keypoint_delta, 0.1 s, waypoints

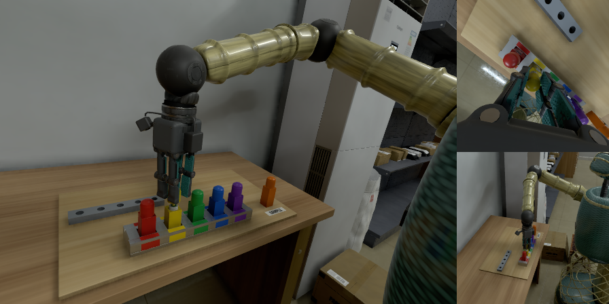R -83 230 431, 0 100 0, 50 0 86, 24. Camera 355, 4 30 95, 99 -13 0

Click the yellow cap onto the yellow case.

R500515500507499512493499489
